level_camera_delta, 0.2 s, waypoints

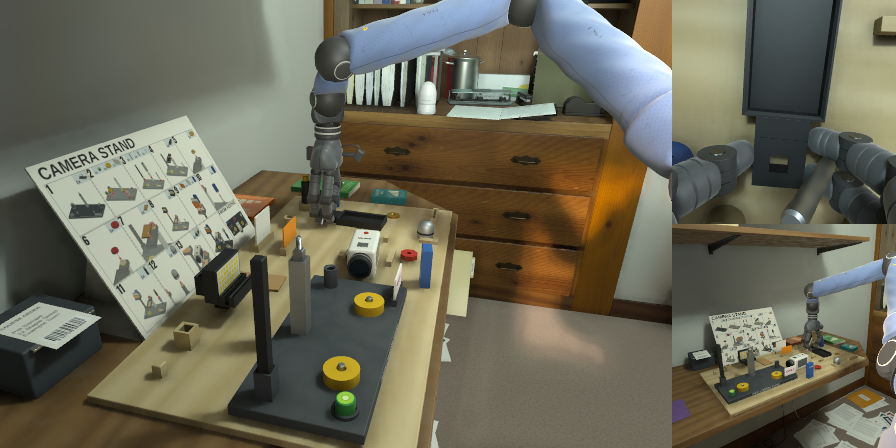R -18 426 1096, 0 100 -1, -30 -1 -96, 38, tips 0 -34 177, 15 27 178, -15 26 178. Base. Camera 461, 0 39 92, 100 0 0

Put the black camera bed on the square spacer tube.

R500498500499500500481t500531488i500477493m500479492 B500500500
